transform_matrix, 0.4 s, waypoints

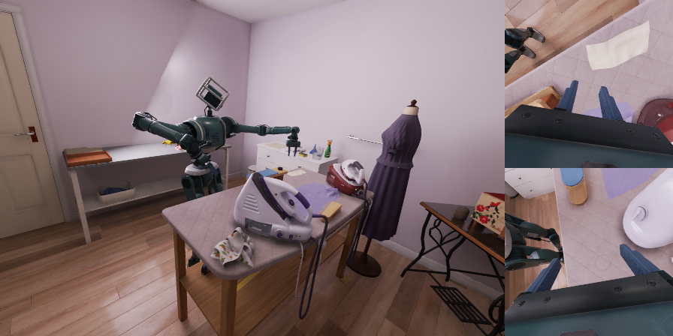R 333 -391 1123, 21 57 -80, 94 -35 0, 110. L 559 435 1068, 1 0 -100, 88 48 1, 40. Base. Camera 1001 -1266 1536, -40 85 -34, 89 45 8
right matrix: 0.278 0.937 0.211 0.333 0.745 -0.349 0.568 -0.391 0.606 0.000 -0.795 1.123; gripper: 0.110
left matrix: -0.481 0.877 0.011 0.559 0.877 0.481 -0.002 0.435 -0.007 0.008 -1.000 1.068; gripper: 0.040
base: 0.000 0.000 0.000

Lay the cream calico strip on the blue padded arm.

right matrix: 0.278 0.937 0.211 0.333 0.745 -0.349 0.568 -0.392 0.606 -0.001 -0.795 1.123
left matrix: -0.839 0.544 0.009 0.557 0.544 0.839 -0.002 0.461 -0.009 0.003 -1.000 0.930
